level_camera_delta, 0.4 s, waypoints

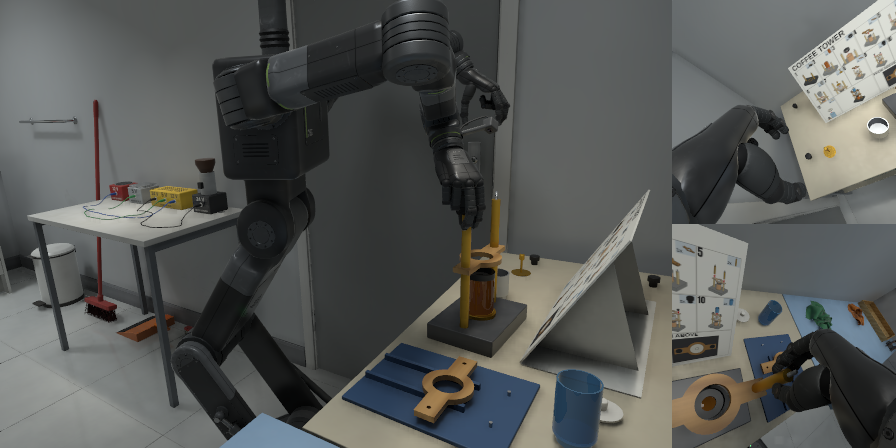R 238 245 871, 1 100 0, 15 0 -99, 11, tips 14 35 124, 25 60 126, 5 62 126, -10 43 55, -22 42 51. L 382 86 1272, 0 100 0, -86 0 51, 70, tips 15 -4 124, 24 -89 126, 6 -90 126, -10 -40 66, -22 -39 59. Base. Camera 503, -1 27 96, 100 5 0

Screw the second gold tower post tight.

R498500499501412500512t500493500i500506500m500506500r500498502l500499502 L500500500500500500501t500500500i500500500m500500500r500500499l500500500 B500500500
